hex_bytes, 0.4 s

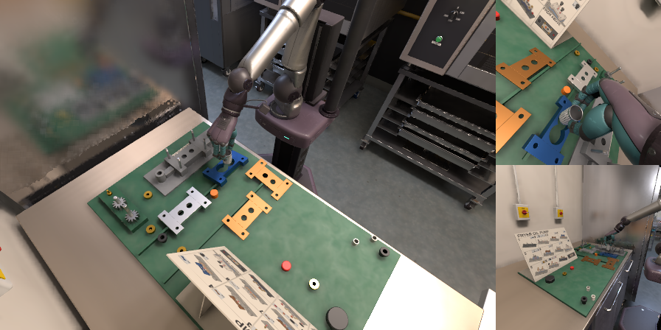R -55 683 572, 0 100 0, -52 1 -85, 23, tips 15 27 124, 24 66 126, 6 64 125, -10 42 57, -22 41 51. Base. Camera 817, 2 79 61, 100 -2 0

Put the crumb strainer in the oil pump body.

3EE4BB7AF800800800E8A8008008008008008008008008008058167F7800800800800800800
